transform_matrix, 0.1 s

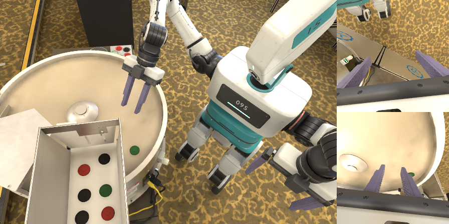R 432 -286 332, 53 10 -84, -20 98 -1, 45. L 368 209 399, 0 0 -100, 0 100 0, 128. Base. Camera 695 54 975, -45 -30 -84, -67 74 9
right matrix: -0.825 -0.198 0.529 0.432 -0.174 0.980 0.096 -0.286 -0.537 -0.012 -0.843 0.332; gripper: 0.045
left matrix: -1.000 0.001 0.001 0.368 0.001 1.000 0.001 0.209 -0.001 0.001 -1.000 0.399; gripper: 0.128
base: 0.000 0.000 0.000

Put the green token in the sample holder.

right matrix: -0.784 -0.316 0.534 0.465 -0.259 0.949 0.181 -0.239 -0.564 0.004 -0.826 0.332
left matrix: -1.000 0.001 0.000 0.368 0.001 1.000 0.000 0.209 0.000 0.000 -1.000 0.399
